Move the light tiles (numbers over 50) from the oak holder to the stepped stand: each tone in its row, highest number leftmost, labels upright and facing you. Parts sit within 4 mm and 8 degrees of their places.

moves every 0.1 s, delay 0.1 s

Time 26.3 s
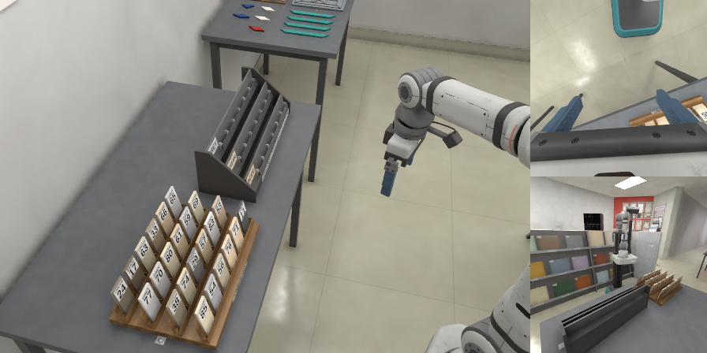C543 R574682446500600500445500416110e612608362

hold
R500497500
R500490500e500491500
R500481500e500482500
R500476500e500477500
R500477500e500478500
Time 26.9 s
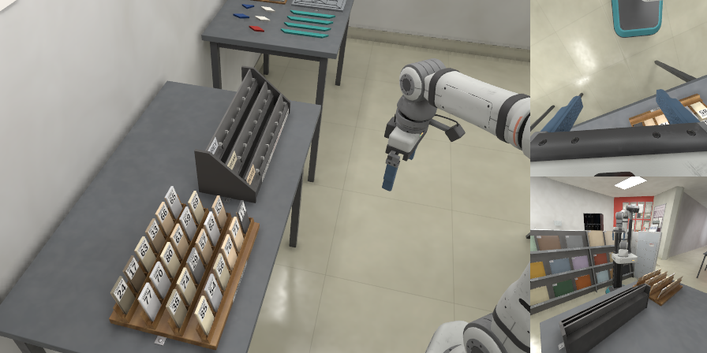C543 R574676446500600500445500416110e612604362

R500482500e500478501
R500490500e500486501
hold
hold
hold
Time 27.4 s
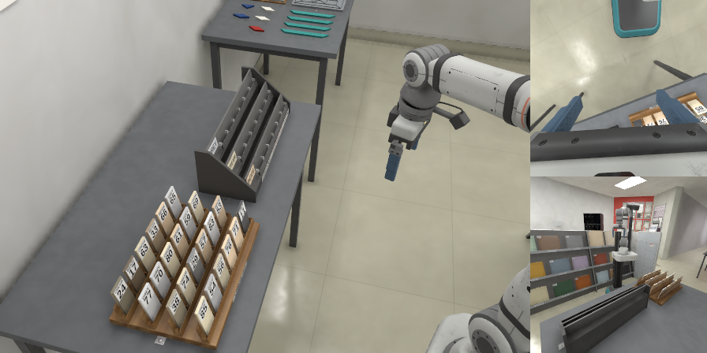C543 R574670446500600500445500416110e612596362

hold
R500500500
B502500496
B506500488
B510500475
B515500461
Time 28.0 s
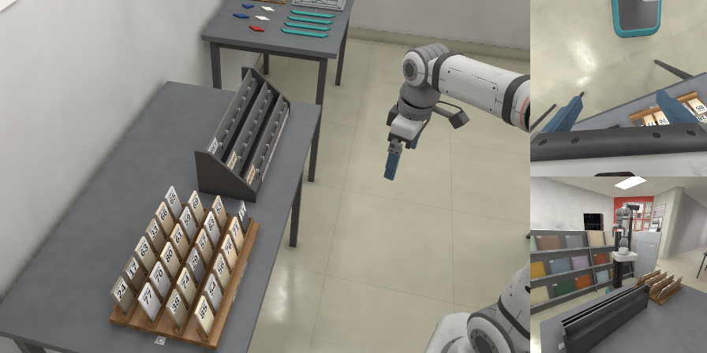C543 R574670447500600500444500417110e611596363

R500500501 B520499448
R501500501 B524499434
B528498421
B531498410
B535496400
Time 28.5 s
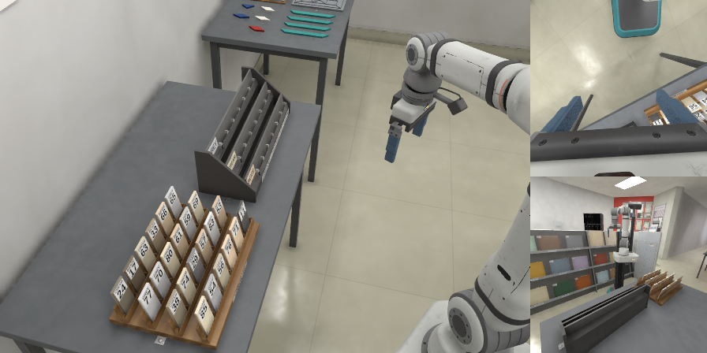C543 R579670461500600500433500426110e605596371

R500500501 B536496393
R501500501500501500500 B537496386
B538494381
B541491381
B539492387
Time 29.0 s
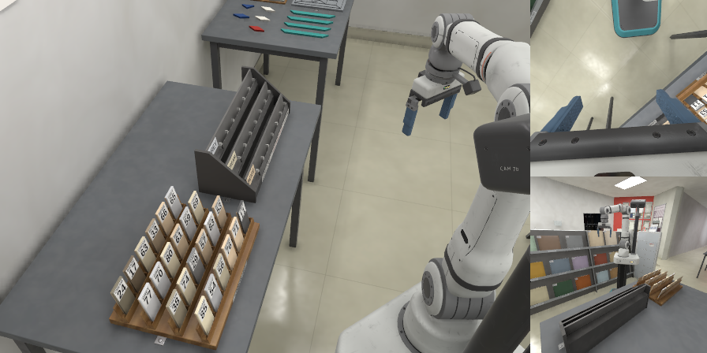C543 R601670484500600500412500452110e595596393

B535495393
B537490405
B538485425
B531491438
R495498495 B525493447
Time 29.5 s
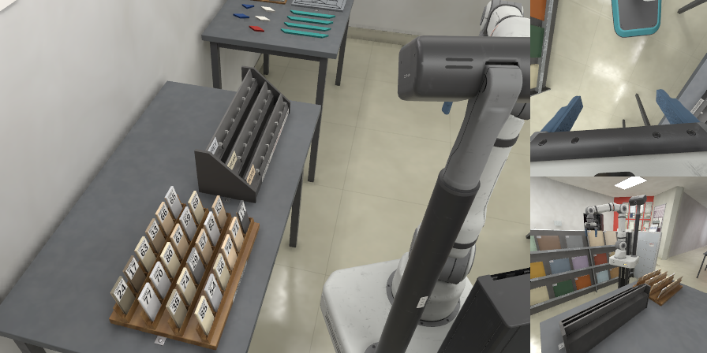C543 R630671497499600499401499484110e593596412

B522488463
B517487468
B511489473
B507487483
R498499499500499500500 B502486495
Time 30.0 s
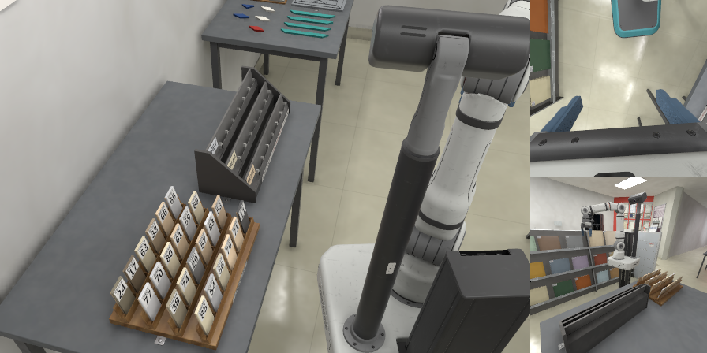C543 R637670500500600500400500496110e593596421

B500486500
B505486504
B512486510
B520487523
B527488536
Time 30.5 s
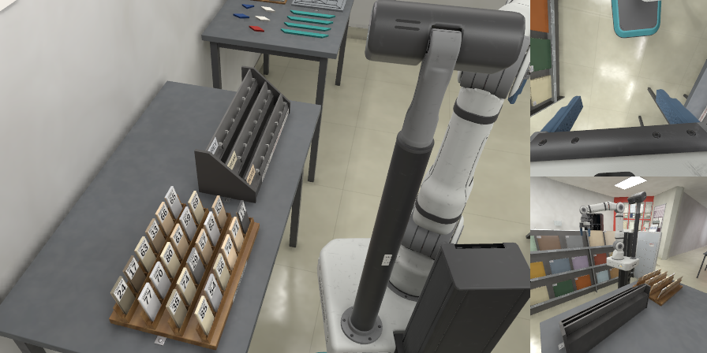C543 R639670505499600500400499496110e593596425

B533489548
R499499501 B538491559
R499500501 B544493567
B548495573
B550496578
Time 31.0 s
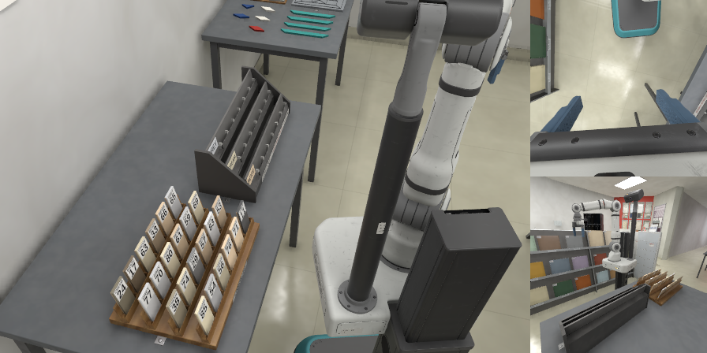C543 R632670528499600500400499491110e591596445

B551498581
B552501583
B551502580
B548503574
B546505567
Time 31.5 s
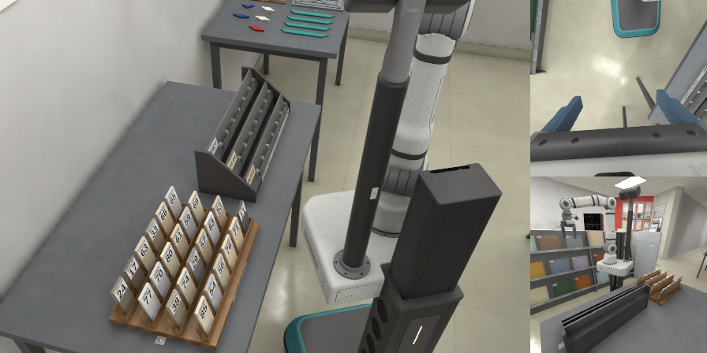C543 R614670560500600499403499477110e586596471

B542506560
B537507551
B530507541
B523508528
B515509515
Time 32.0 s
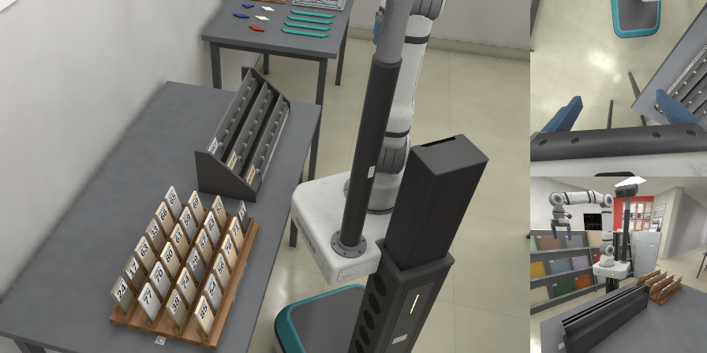C543 R594670582500600499407499463110e579596491

R501500499 B508509504
hold
R502499498
hold
hold
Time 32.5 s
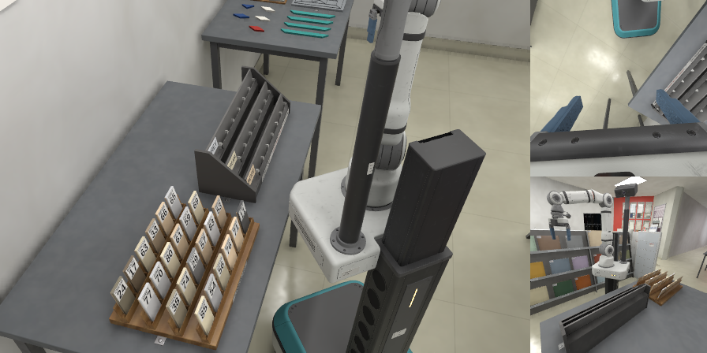C543 R592670584500600500408499461110e577596494

R492504494500501500460 B500500500
R483509485500503499460
R472514476500504498460
R464518472500506498460
R460520469500506498460
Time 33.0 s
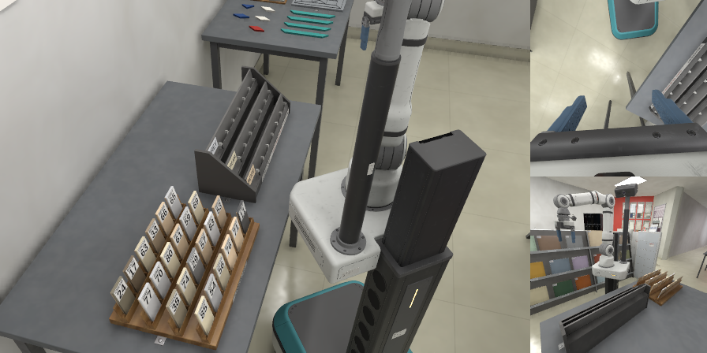C543 R583675577501600499406501465093e576596489

R459520467500506498460
R459520466501506499460
R458520467500507499460
R458519467500507499460
R457519467500506498500
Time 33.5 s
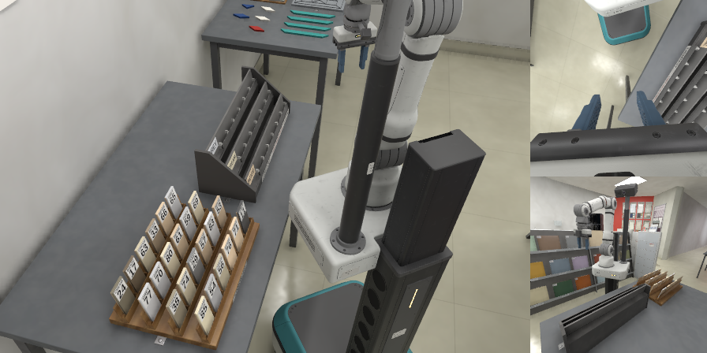C543 R560686559506600500403506477044e582598475

R457519466500506499500
R457518466500506499500
R458518467500506499500
R457519467499506499500
R457520467499507499500
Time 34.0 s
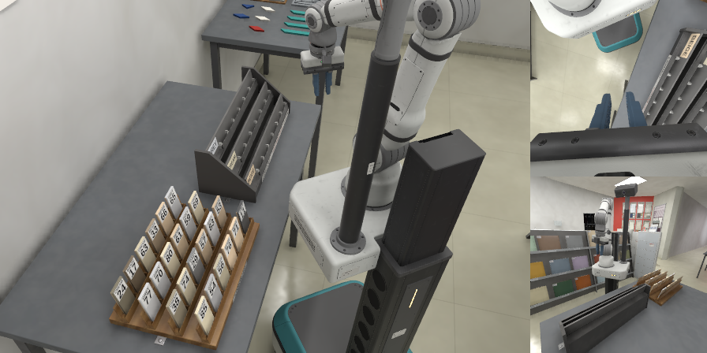C543 R541695543510600500401509487022e588598477

R457520466500507499500
R457520466500506499500
R457520466499506498500
R457520467499507498500
R457521466499507499500
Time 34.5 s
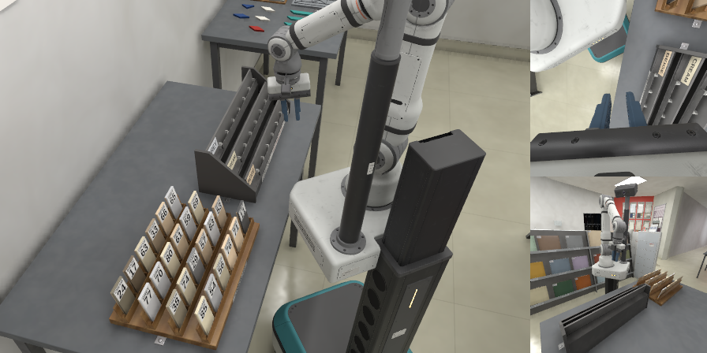C543 R519705526514599499401514498022e582597489

R457521466500506499500
R458521466500506499500
R457521467499507499500
R457522467499507499500
R458523466500506498500
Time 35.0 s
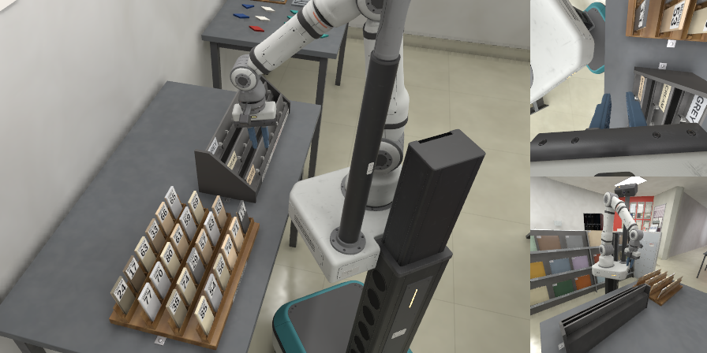C543 R498716509516599497402517510022e560598496

R458524466500506498500
R459525467499507499500
R460526468499507499500
R462528468499505499500
R465529470500503499500
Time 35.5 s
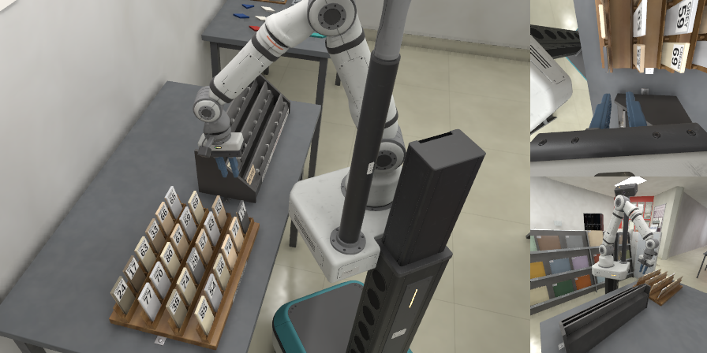C543 R478728492520598496404520521022e535605494

R474528477500502500500
R484524486
R493514494
R497505498
hold
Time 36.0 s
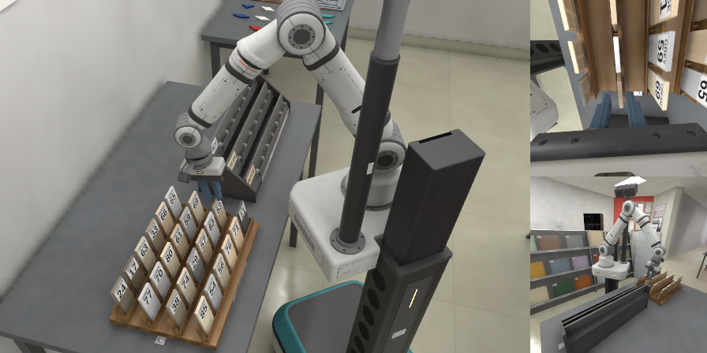C543 R468740484520598495405521523022e520614490

hold
R502509502
R505518503
R506523502
R504521501
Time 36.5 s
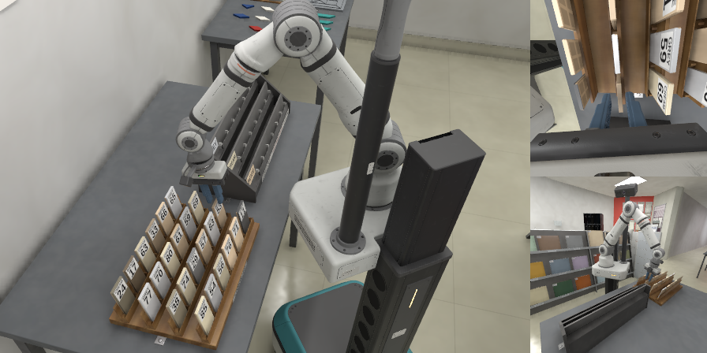C543 R469744484520598495405521523022e518615490

R503516500
R502510500500500500478
R501504500
R501502500
hold
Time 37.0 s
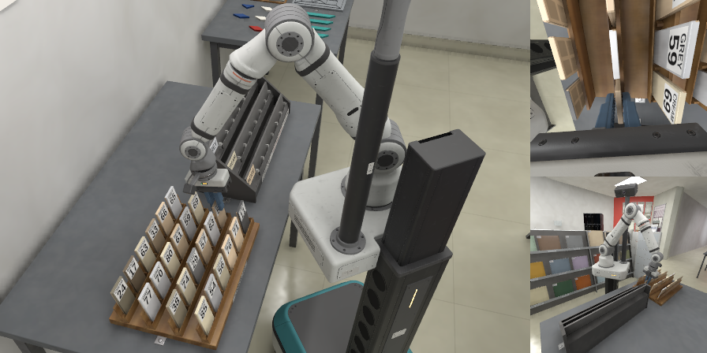C543 R470750484520598495405521523007e514618490

hold
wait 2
R499489500
R497476501
R494461503
R495454507
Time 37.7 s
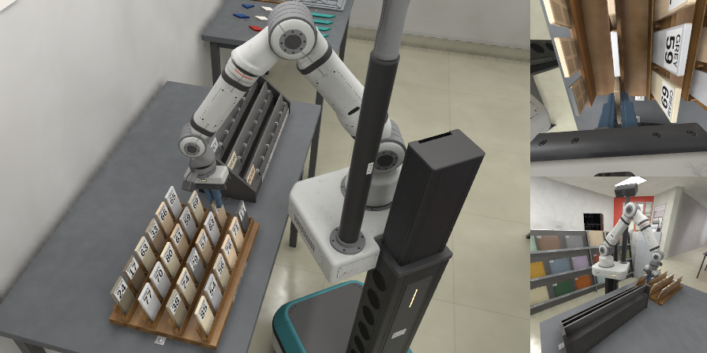C543 R470746484520598495405521523006e516616490

R498455518
R503461530
R508469542
R511476550
R514484554
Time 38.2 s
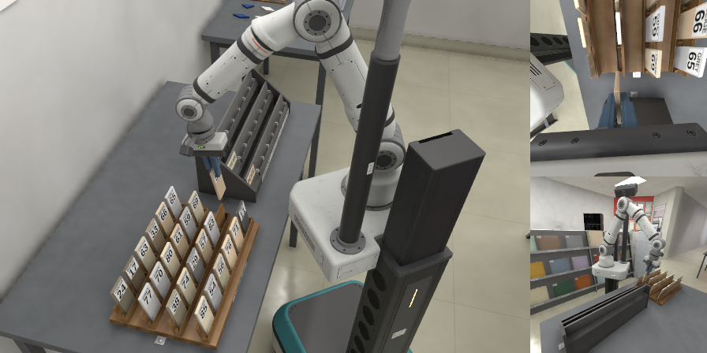C543 R470725496520598495405520523006e529608495

R516490556
R517494556
R517497557
R518499557
R518501557
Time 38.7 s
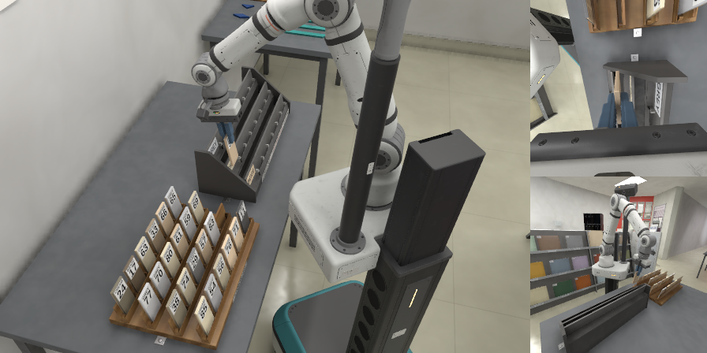C543 R478720524520598494405521523006e536606505

R518503556
R518504556
R518504556
R518503557
R518503557
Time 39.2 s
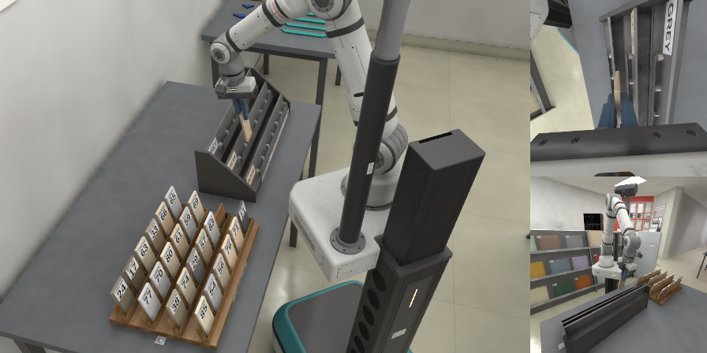C543 R488721556520598494405521523006e538608520

R518503556
R518502556
R518502556
R519502556
R518503556
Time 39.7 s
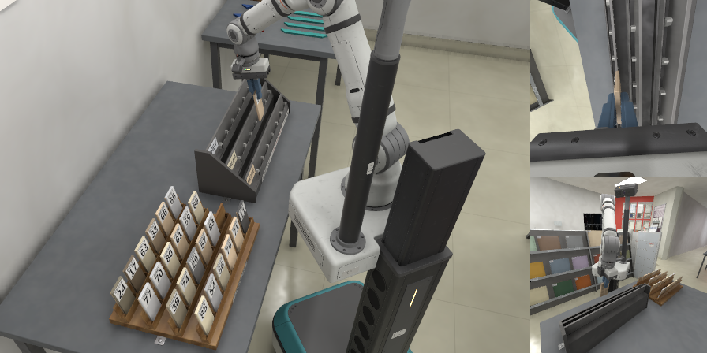C543 R497722582520598494405521523006e539612531

R518505556
R519507555
R519510554
R519512549
R516516537
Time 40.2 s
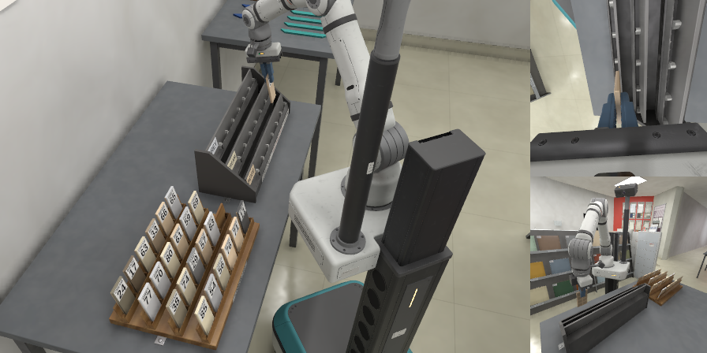C543 R507726613520598494405521523006e540624551

R511518523
R505512510
R502504503
hold
hold
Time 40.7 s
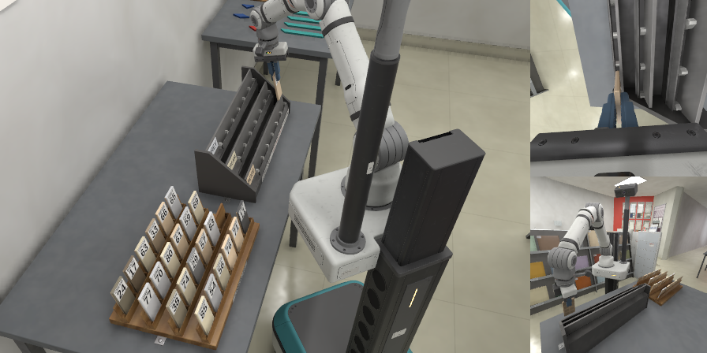C543 R511732622520598495405520523006e540628556

hold
hold
hold
R499499499
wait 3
R504510501
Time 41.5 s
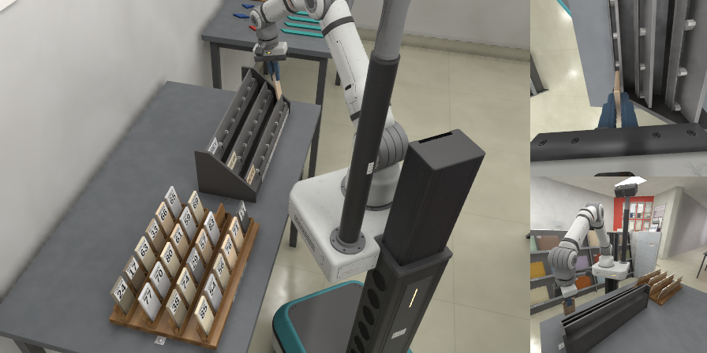C543 R511731622520598495405520523006e540628556

R508521501
R509529501
R507529500
R504525499
R503519499
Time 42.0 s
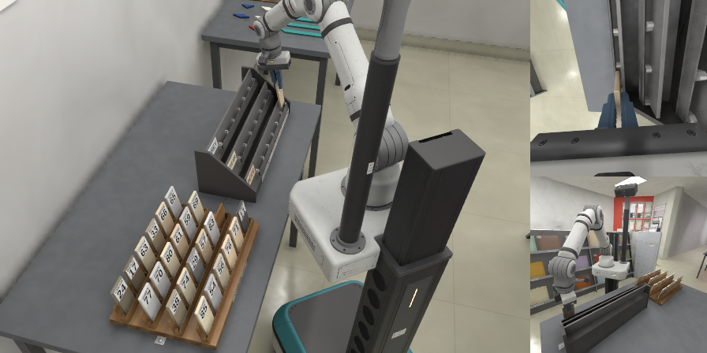C543 R514742622520598495405521523006e540631559

R502512499
R501507500
R500503500
hold
hold
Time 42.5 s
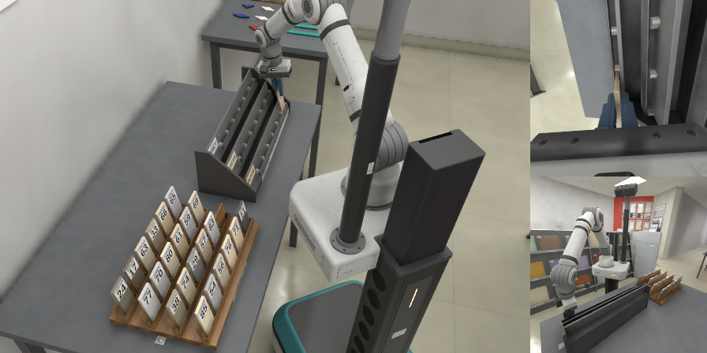C543 R515748622520598495405520523006e539634561

R500500499501500500516
R500499500
R500497500
R499494500
R497486500
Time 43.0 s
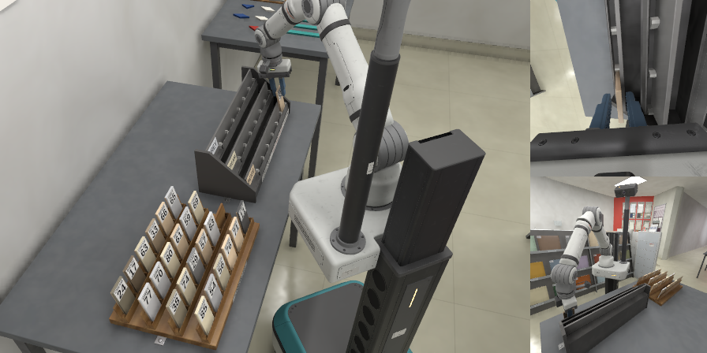C543 R515747622520598496405520523022e539633560

R495478499
R491472491
R488471480
R484474465
R481479454
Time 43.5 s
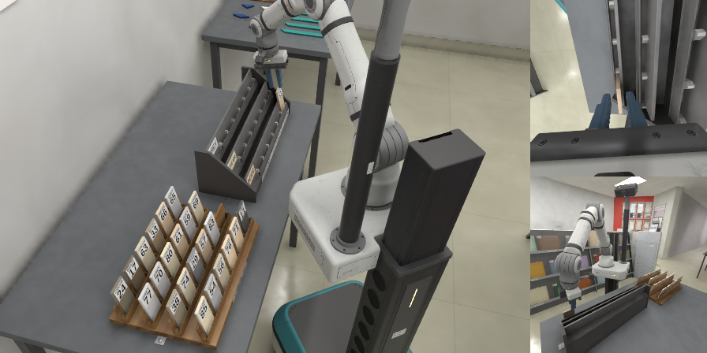C543 R511735617520598496405520523022e540627555

R480486447
R481491445
R482495444
R482497444
R482498444
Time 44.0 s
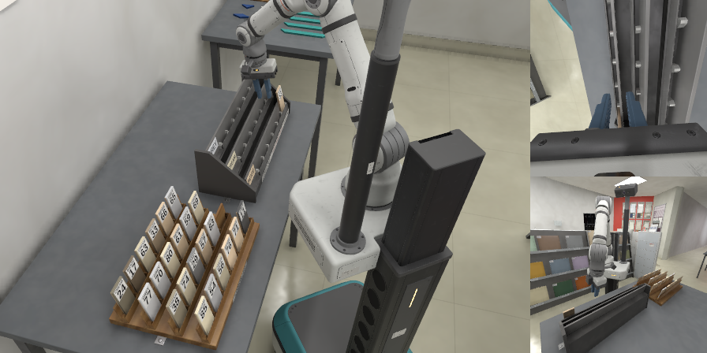C543 R501730589520598496405520523022e538616538

R482498444
R483499445499500500500
R483499445
R482499444
R482499443
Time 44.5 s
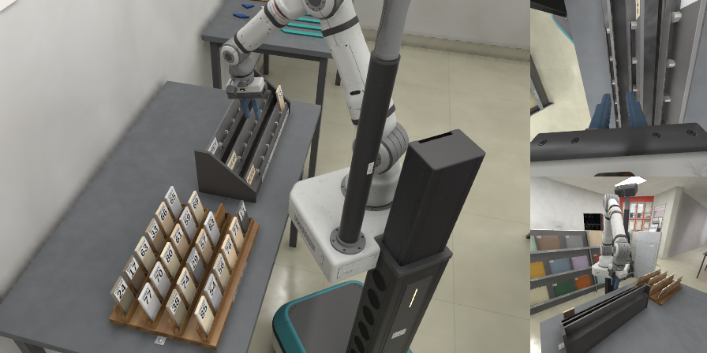C543 R492729561520598496405521523022e536610524

R482499444
R483500445
R483500444
R482500444
R482500444
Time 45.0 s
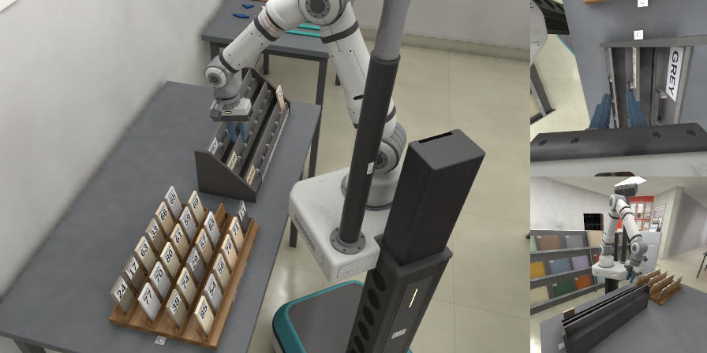C543 R483729532521598496405521523022e534608511

R482501444
R483501444
R483502444
R483502444
R482503444
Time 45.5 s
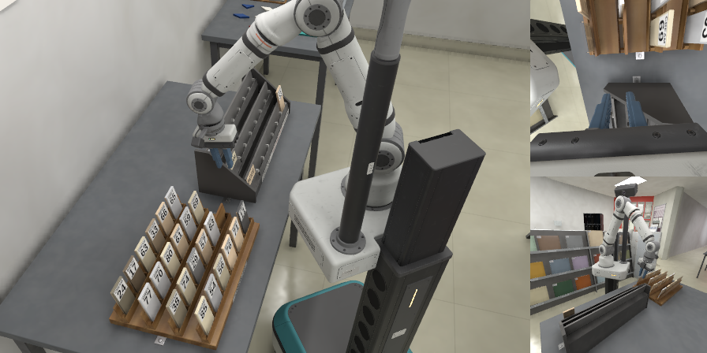C543 R474730503521598496405521523022e530608499

R482503444
R483504444
R484506444
R484508444
R484510445
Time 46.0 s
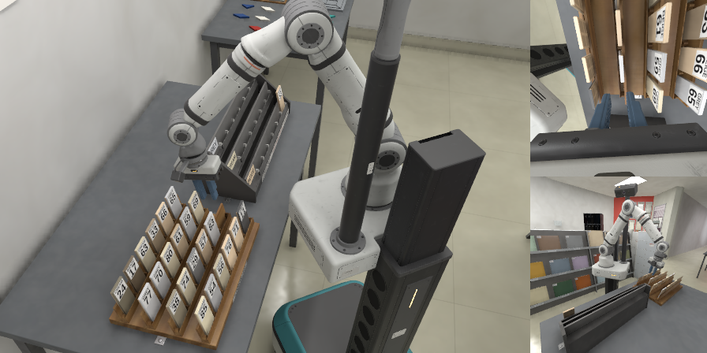C543 R465732471521598496405521523022e521613484

R486513449
R491516461
R496518475
R499512489
hold
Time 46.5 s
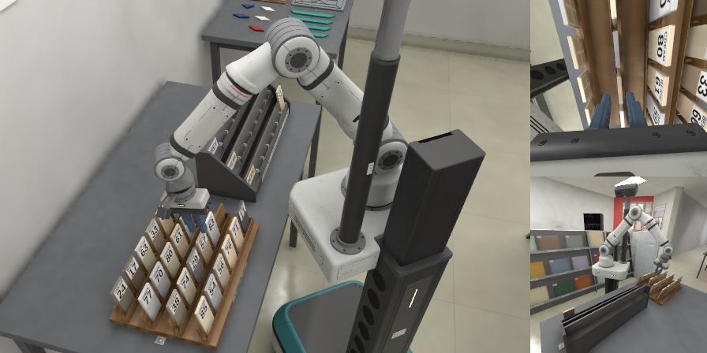C543 R461740454521598496405521523022e515619476

R499500500499500501500
R500499500
hold
hold
hold
R500500501
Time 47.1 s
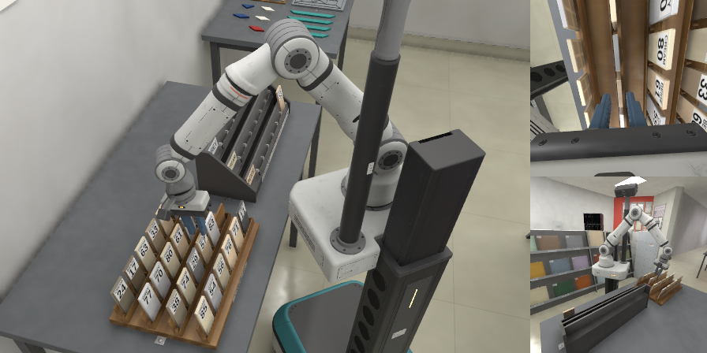C543 R461740453520598495405521523022e515620475

hold
hold
hold
R502509500
R504518500
R505523499
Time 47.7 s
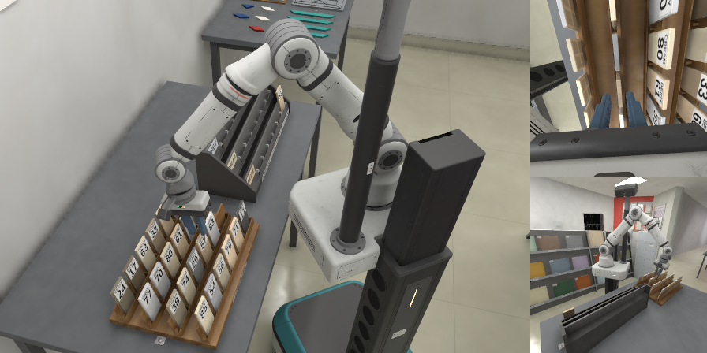C543 R461742454520598495405521523022e513621475

R504521499
R503515499
R502509500500501500478
R501504500
hold
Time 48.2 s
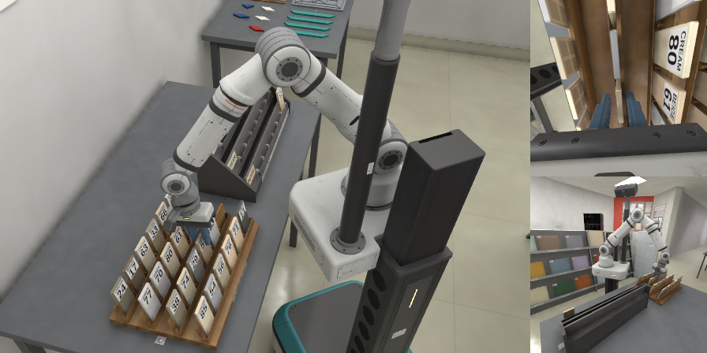C543 R463750453520598495405521523021e510624474

R500501500
hold
hold
hold
hold
R498488501
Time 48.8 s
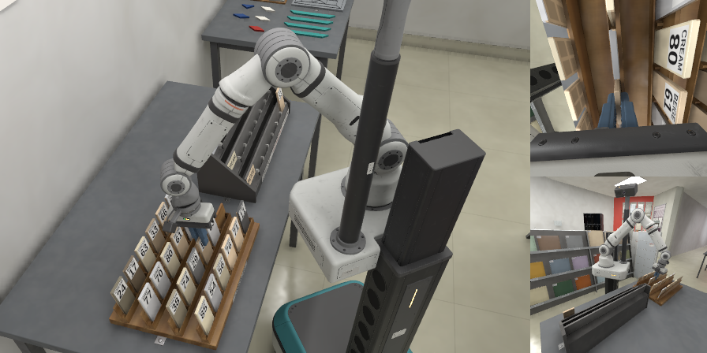C543 R463750453520598495405521524006e510624474

R496474501
R494458502
R493449503
R492445506
R494448512
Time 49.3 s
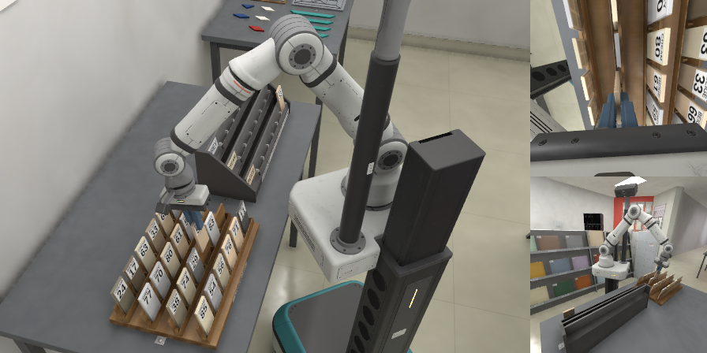C543 R460730455520598495405520524006e519616477

R500456524
R505465536
R511476547
R514485553
R516493556
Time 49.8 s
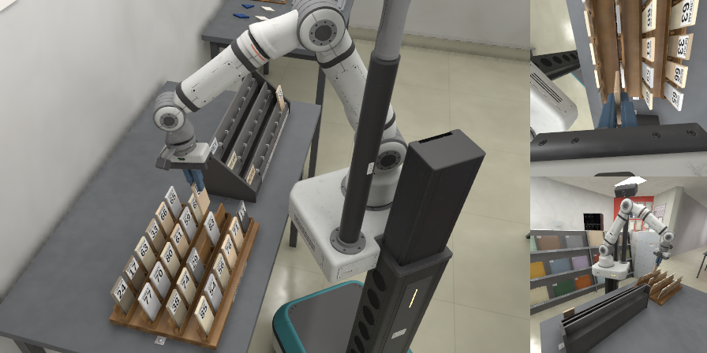C543 R463713474520598495405521524006e530608487

R517499557
R518503557
R519506557
R519506557
R519506557
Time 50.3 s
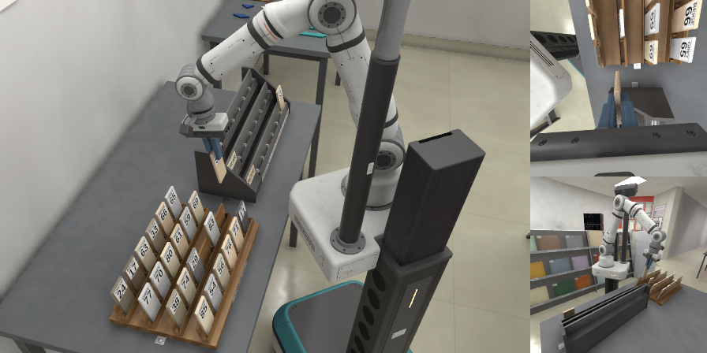C543 R471715500520598494405521524006e536605495

R519506556
R519506556
R519506557
R519506557
R518505557
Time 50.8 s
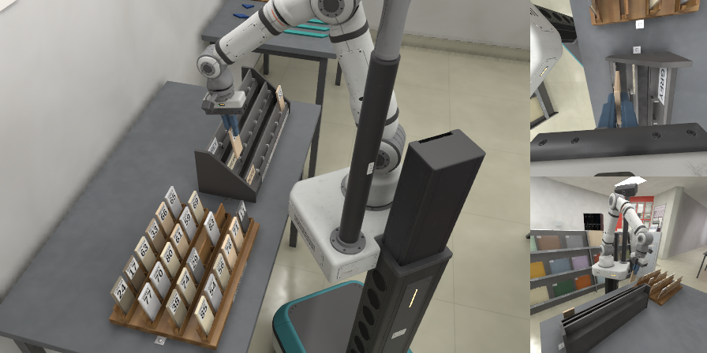C543 R481718529520598494405521524006e539605505

R518505557
R518505557
R519506557
R518505557
R519505557
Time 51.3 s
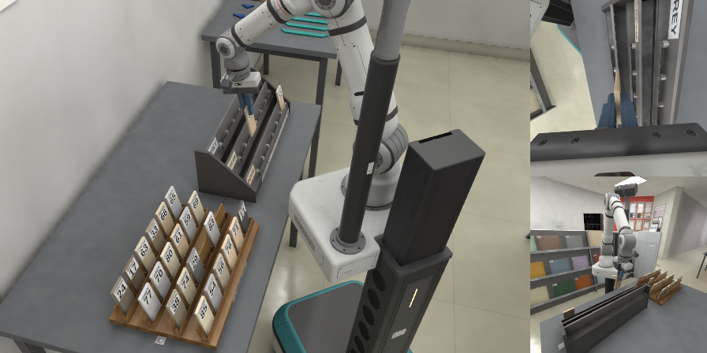C543 R491720558520598494405520524006e540607517

R518505558
R519506557
R519507557
R519509556
R519512555
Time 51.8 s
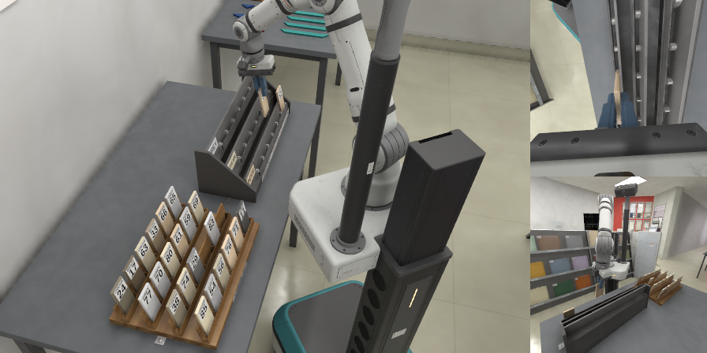C543 R501723587520598494405520524006e540612532

R518516551
R515519538
R511519524
R506512510
R502505503
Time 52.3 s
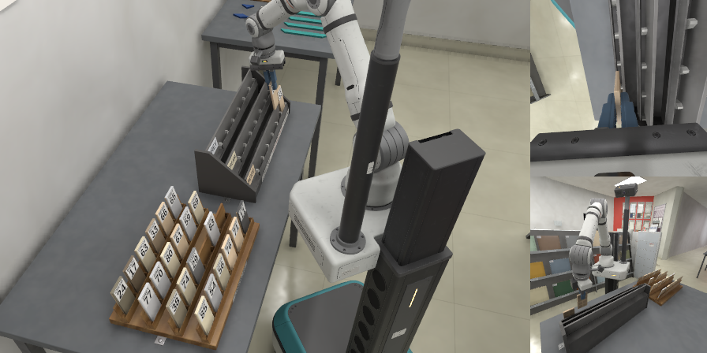C543 R509732607520598495405520524006e540621547

hold
hold
hold
hold
R501509499
R502519498500499499500
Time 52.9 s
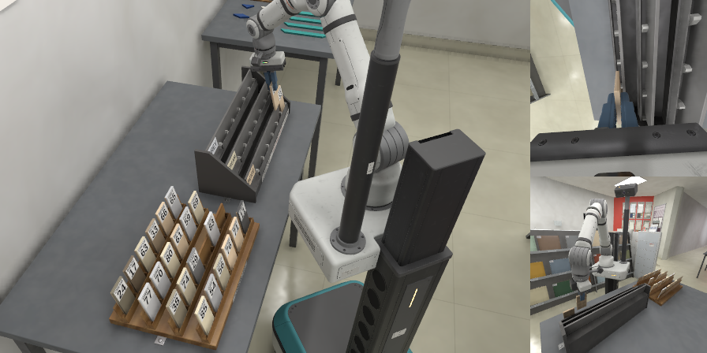C543 R509732607520598495405520524006e540621547

R504527498
R505528499
R505524499
R503519499
R501513499
